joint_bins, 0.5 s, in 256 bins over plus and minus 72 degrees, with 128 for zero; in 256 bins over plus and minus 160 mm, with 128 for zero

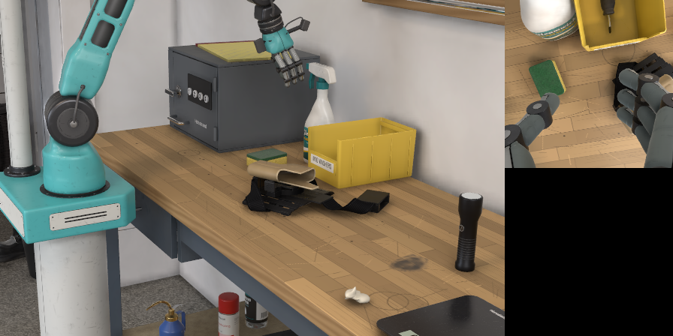R joints 13 18 93 -3 48 87, 539 -106 263, 35 -4 -94, -13 -99 -1, 51, tips 0 -34 122, 19 32 123, 0 32 123, -19 32 123. Camera -537 -1848 667, 47 83 -30, 87 -49 1

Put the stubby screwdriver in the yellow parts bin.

done
